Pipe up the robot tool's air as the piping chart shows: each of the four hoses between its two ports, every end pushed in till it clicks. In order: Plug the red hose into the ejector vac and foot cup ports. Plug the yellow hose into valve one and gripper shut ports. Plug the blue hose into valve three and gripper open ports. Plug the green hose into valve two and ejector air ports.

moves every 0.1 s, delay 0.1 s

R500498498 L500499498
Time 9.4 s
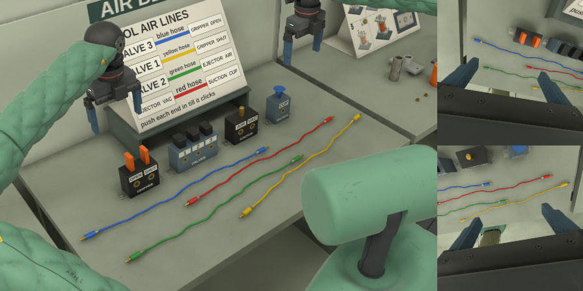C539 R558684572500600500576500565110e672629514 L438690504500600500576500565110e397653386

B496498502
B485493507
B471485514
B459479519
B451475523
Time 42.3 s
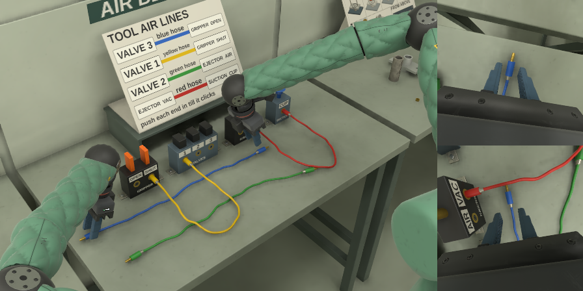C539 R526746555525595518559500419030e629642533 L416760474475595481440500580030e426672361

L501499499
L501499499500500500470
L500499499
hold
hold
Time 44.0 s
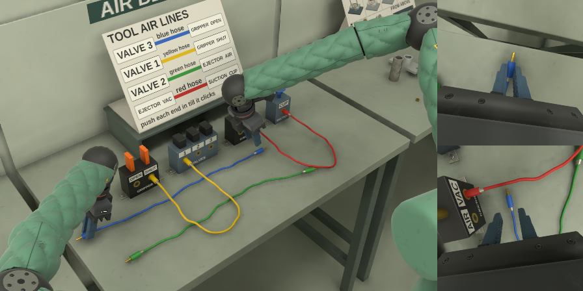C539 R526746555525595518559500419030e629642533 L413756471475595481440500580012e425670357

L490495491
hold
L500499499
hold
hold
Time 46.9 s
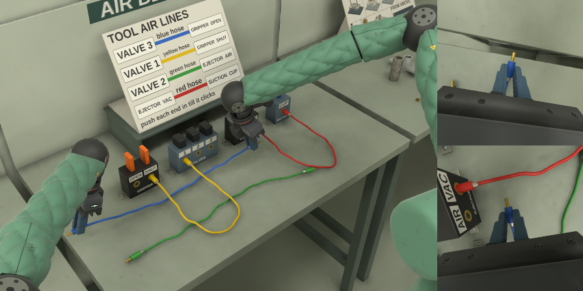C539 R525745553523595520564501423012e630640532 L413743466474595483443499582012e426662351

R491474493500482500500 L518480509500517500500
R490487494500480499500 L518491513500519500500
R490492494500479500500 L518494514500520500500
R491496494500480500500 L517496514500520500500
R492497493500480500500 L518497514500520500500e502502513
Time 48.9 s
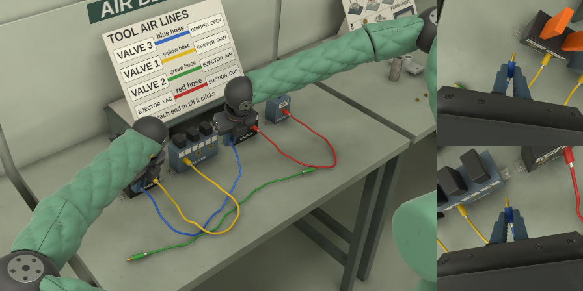C539 R506737542486595527589500546012e635645535 L448737495477595520565500576012e429664363

R490521499500487501500 L508521513501513500500
R492527502500492501500 L502528510500508500500
R494527504 L498527507
R497517502 L498517503
L499505500
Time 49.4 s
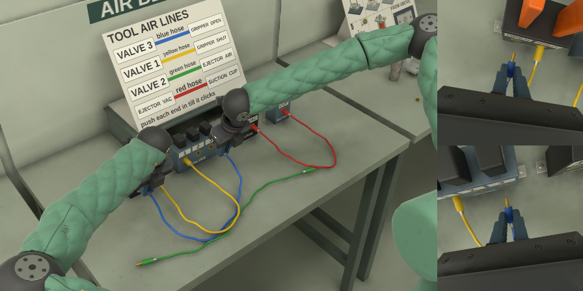C539 R501750543480595524578501562012e631652538 L450750502481595524578500562012e428673369

R501497498501500500500
hold
R500498499
hold
R499499500
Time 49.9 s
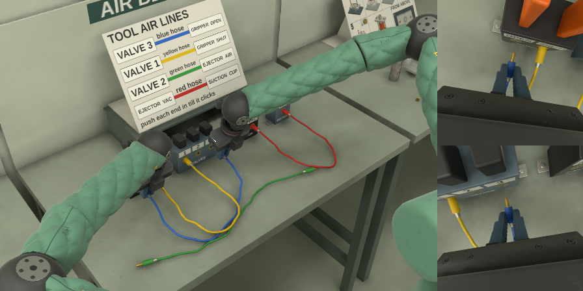C539 R502750543480595525578500562012e631652538 L450750502481595524578500562012e428673369

R499498500 L500499499
hold
hold
hold
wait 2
R497499503 L497499503
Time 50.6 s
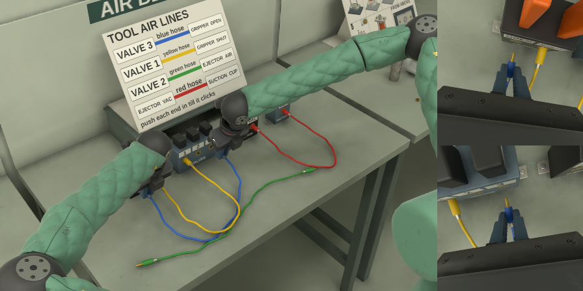C539 R501750543480595524578500562012e630651538 L450750502481595524578500562012e428673369

R494498506e487508503 L494499506
R493498507e488510504 L494499506
R495499504e488508503 L495499504
R497499502 L497498502
R498497501 L498497501
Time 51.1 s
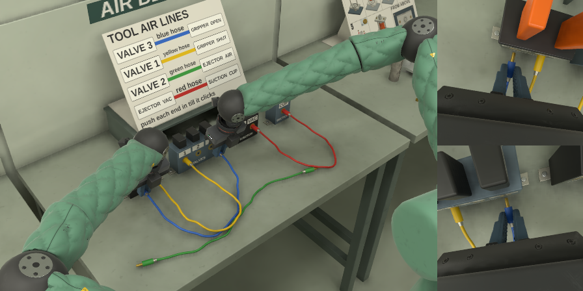C539 R499751546481595524578500562012e628653538 L448751505481595524578500562012e428673371

R498497502 L498497502
R497498502 L497498503
hold
R498498501500500500500
hold
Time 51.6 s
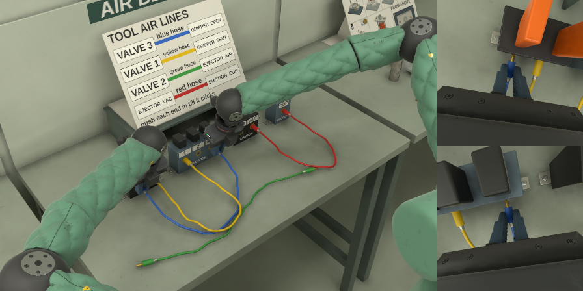C539 R498751547481595524578500562012e628653538 L447750507481595524578500562012e429674372

hold
hold
R498498501 L498499501
R497498503 L497499503
R495498504 L496499504
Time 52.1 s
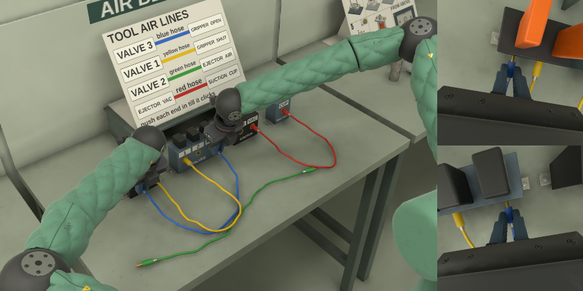C539 R498751548481595524578500562012e627653539 L446750507481595524578500562012e429674372

R494498505 L495499505
R495498505 L495499505
R494498506 L494499506
hold
hold
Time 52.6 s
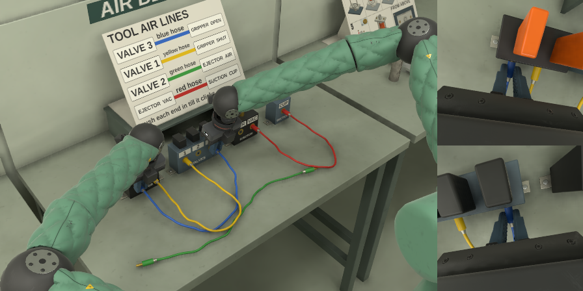C539 R496750550482596523578500562012e625654539 L445750509481595523578500562012e429675374

L497499502
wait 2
R498498501 L498499501
R499498499501499501518 L500499499501500500518e501501503
R500498499
hold
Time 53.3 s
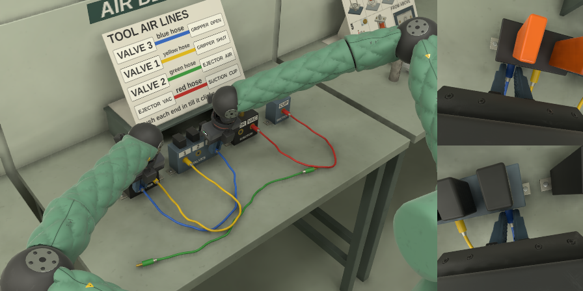C539 R496751550481595523578500563029e625654539 L444751509481595524578500562030e429674374

R501498498
L501496496
R504485493 L503490494
R508471488500501500500 L505481492
R516464486500506500500 L508472487501498500500
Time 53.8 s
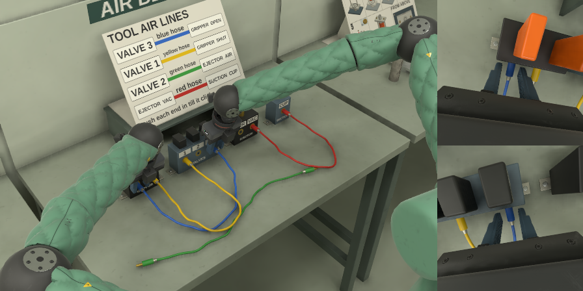C539 R497746548481595524578500562030e628651538 L445748508481595524578500562030e429672372

R525469487500512500500e513489495 L510468482501496500500
R528479490500517500500e512492496 L509473478500492500500
R527489494500520500500e507495497 L507482477499488500500
R525497496500521499500e502496498 L504492477499486500500
R525500497500521499500e502497499 L503497477500486500500
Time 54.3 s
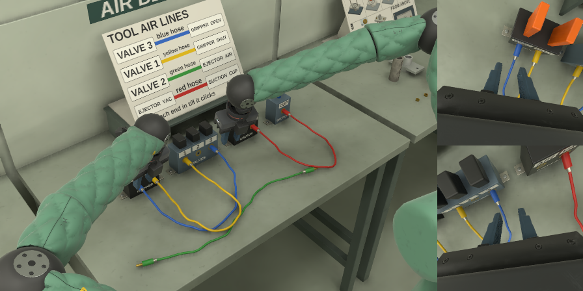C539 R510737544488595528593500538030e637645535 L449737498477595521568500574030e429665365

R525499497500520500500e503497499 L502499477500485500500
R526498496500520500500e503498499 L503498477500485500500
R526498496500520499500e502498499 L503498478500486500500
R525498496500521499500e501499499 L503499478500486500500
R525499496500521500500 L503499478500486500500
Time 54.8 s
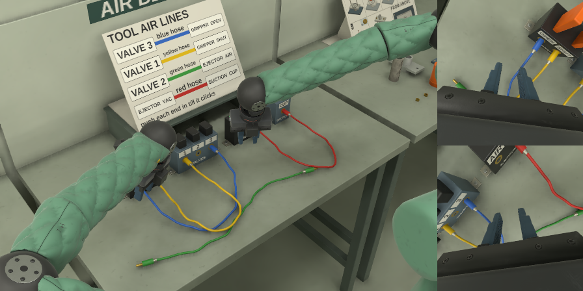C539 R523737543499595531600500502030e643642533 L451737487472595515547500588030e429661360

R524499496500520500500 L502499478500486500500
R525498496500520500500 L503499478500486499500
R525499495500520499500 L503499478499485499500
R525498495500520499500 L503499478499485500500e501497498
R525498496500521499500 L503499478500485500500e501496497
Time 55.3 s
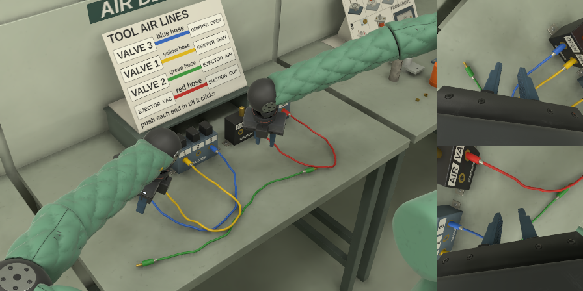C539 R536737541510595529594500467030e649641532 L452737476470595507522500597030e428659355

R526499496500520500500 L503499478500486500500
R525498495500520500500 L504499478500486500500
R524498495501520500500e507504501 L503499478500486500500
R524499495500521499500 L503499477500486500500
R524499494500520499500 L503500478500486500500
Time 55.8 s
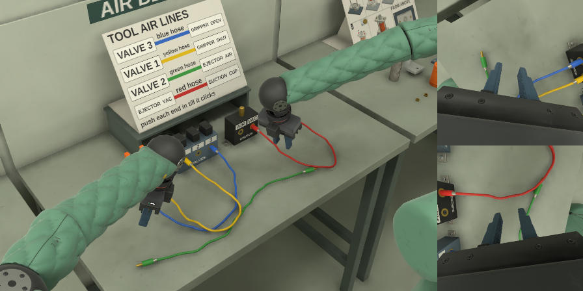C539 R548737540520595524576500436030e657641531 L454737466469595500498499600030e428657350

R525499495500521500500 L504500477499485500500
R525500494500520500500 L504501478500485500500
R525500495500520500500 L504502478500486500500
R525502495500520499500e510507502 L503506479500487499500
R524505495500520499500e511509503 L503511480500487499500
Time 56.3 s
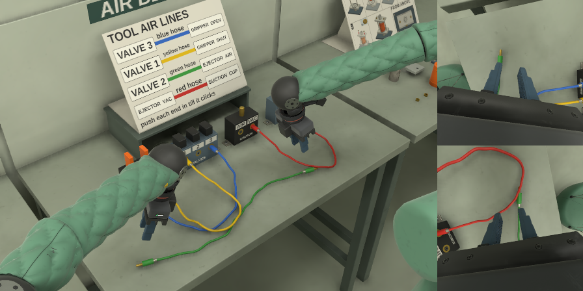C539 R560738538526595516552500414030e664642530 L455739456470595493475500597030e428656346

R518513495500516500500 L502516486500491500500
R511522496500510500500 L501519493
R505519498 L500514498500499500500e499507508
R502509499
hold
